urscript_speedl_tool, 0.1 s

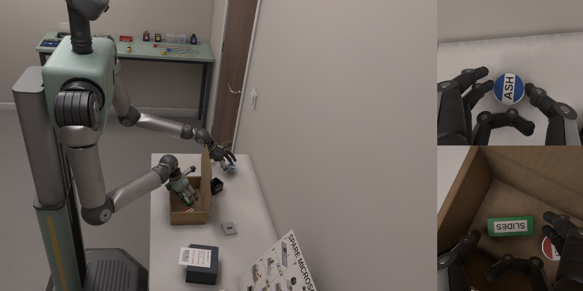R -20 1116 1172, 32 92 24, 63 -1 -78, 96, tips 0 -56 145, 23 58 146, 0 58 147, -23 -22 97. L 198 1119 1409, 69 72 1, -3 4 -100, 45, tips 0 31 145, 23 -42 147, 0 -32 149, -23 22 97. Base. Camera 1158, 7 58 81, 99 -12 0

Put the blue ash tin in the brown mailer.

speedl(in_tool([-0.013, 0.021, -0.220, 0.01, 0.44, -0.02]), a=5) # right
rq_move(61) # right
set_thumb([0.000, 0.000, 0.000]) # right
set_index([0.000, 0.000, 0.000]) # right
set_middle([0.000, 0.000, 0.000]) # right
set_ring([0.000, 0.000, 0.000]) # right
speedl(in_tool([-0.002, 0.004, -0.216, -0.16, 0.04, 0.15]), a=5) # left
rq_move(193) # left
set_thumb([0.000, 0.000, 0.000]) # left
set_index([0.000, 0.000, 0.000]) # left
set_middle([0.000, 0.000, 0.000]) # left
set_ring([0.000, 0.000, 0.000]) # left
set_base([0.000, 0.000, 0.00])
